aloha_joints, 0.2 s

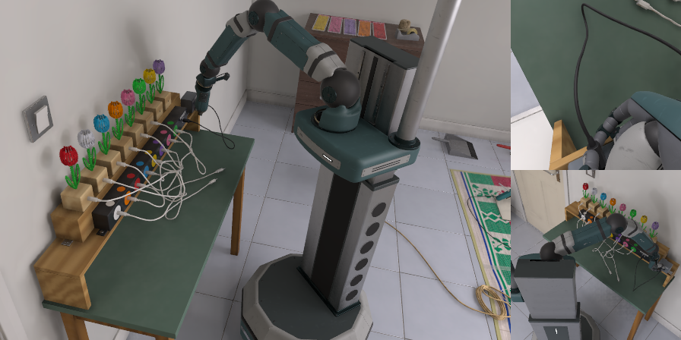R joints 74 62 80 16 -145, 211 -654 163, -13 -82 -55, 34 49 -80, 1, tips 20 35 105, 19 57 108, 7 45 63. Torso joints 730. Base. Camera 877 856 1040, -44 -68 -59, -86 50 7
[1.295, 1.083, 1.397, 0.273, -2.524, 0.01, 0.020, 0.035, 0.105, 0.019, 0.057, 0.108, 0.007, 0.045, 0.063, 0.730, 0.000, 0.000, 0.000]

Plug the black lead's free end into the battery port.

[1.288, 1.100, 1.355, 0.292, -2.518, 0.00, 0.021, 0.061, 0.088, 0.026, 0.030, 0.084, 0.007, 0.045, 0.062, 0.730, 0.000, 0.000, 0.000]
